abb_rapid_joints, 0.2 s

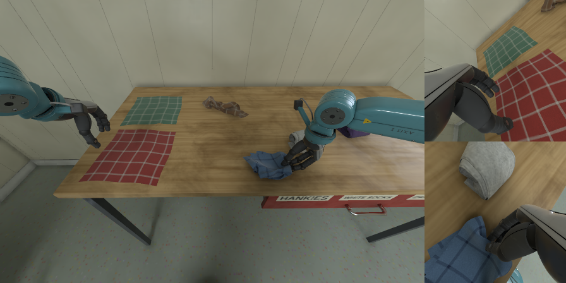R joints 113 55 -105 109 -90 82 -37, 511 -241 824, 0 57 -82, 1 -82 -57, 0, tips 16 43 123, 21 57 125, 4 55 125. L joints 103 71 -77 122 64 -82 61, 533 320 932, 0 -1 -100, -98 -18 0, 54, tips 15 -12 124, 21 -81 125, 4 -81 126. Torso joints 174. Base. Head 0 45. Camera 210 0 1228, 71 0 -71, 0 -100 0
T_ROB_R: MoveAbsJ [112.6,54.5,-104.9,108.5,-89.9,81.9,-36.9], vmax, fine, tool0;
T_ROB_R: g_MoveTo 0.0;
T_ROB_R: Set_thumb [16.2,43.0,122.7];
T_ROB_R: Set_index [20.9,56.8,125.3];
T_ROB_R: Set_middle [3.9,55.2,124.5];
T_ROB_L: MoveAbsJ [103.4,70.8,-76.6,122.2,64.1,-82.1,61.4], vmax, fine, tool0;
T_ROB_L: g_MoveTo 53.8;
T_ROB_L: Set_thumb [14.6,-12.4,124.4];
T_ROB_L: Set_index [21.2,-81.2,125.3];
T_ROB_L: Set_middle [4.2,-81.1,125.5];
Set_torso [173.8];
Set_base [0.0,0.0,0.0];
Set_head [0.0,44.9];

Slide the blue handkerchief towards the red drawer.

T_ROB_R: MoveAbsJ [112.6,54.5,-104.9,108.4,-89.8,82.0,-37.0], vmax, fine, tool0;
T_ROB_R: Set_thumb [18.2,65.5,111.2];
T_ROB_R: Set_index [19.9,38.3,116.8];
T_ROB_R: Set_middle [4.9,47.7,120.5];
T_ROB_L: g_MoveTo 53.7;
T_ROB_L: Set_thumb [14.7,-12.2,124.4];
T_ROB_L: Set_index [21.1,-81.4,125.3];
T_ROB_L: Set_middle [4.2,-80.6,124.8];
Set_base [0.0,-0.1,0.0];
